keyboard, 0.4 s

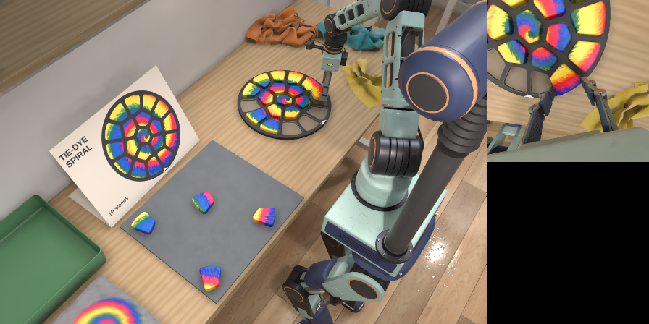R 297 1162 1200, 0 100 0, 21 0 98, 64. Base. Camera 1224, 0 80 60, 100 0 0

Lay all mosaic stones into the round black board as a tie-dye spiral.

> d1 f13 x3
